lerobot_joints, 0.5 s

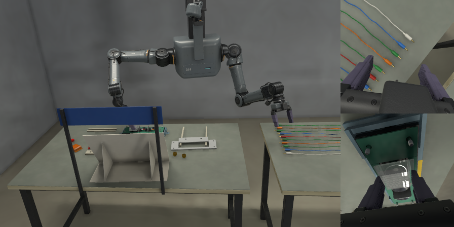R joints 59 103 -95 111 -48 19 15, 249 -477 61, 6 42 -90, -99 15 1, 53. L joints 19 6 20 104 -4 -99 3, 553 435 150, 39 15 -91, 34 -94 0, 94. Torso joints 430. Base. Camera 2117 -220 958, -91 0 -40, 3 100 -7
{"right_j1.pos": 58.5, "right_j2.pos": 102.9, "right_j3.pos": -94.8, "right_j4.pos": 111.0, "right_j5.pos": -48.2, "right_j6.pos": 18.9, "right_j7.pos": 15.3, "right_grip.pos": 56, "left_j1.pos": 18.6, "left_j2.pos": 5.9, "left_j3.pos": 20.4, "left_j4.pos": 104.5, "left_j5.pos": -4.3, "left_j6.pos": -99.1, "left_j7.pos": 2.8, "left_grip.pos": 100, "t1.pos": 430.5, "forward.pos": 0.0, "left.pos": 0.0, "turn_left.pos": 0.0}

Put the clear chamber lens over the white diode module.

{"right_j1.pos": 57.9, "right_j2.pos": 101.9, "right_j3.pos": -95.8, "right_j4.pos": 110.2, "right_j5.pos": -46.5, "right_j6.pos": 18.5, "right_j7.pos": 15.4, "right_grip.pos": 47, "left_j1.pos": 18.6, "left_j2.pos": 5.9, "left_j3.pos": 20.4, "left_j4.pos": 104.5, "left_j5.pos": -4.3, "left_j6.pos": -99.0, "left_j7.pos": 2.8, "left_grip.pos": 100, "t1.pos": 430.5, "forward.pos": -0.1, "left.pos": 0.1, "turn_left.pos": 0.0}
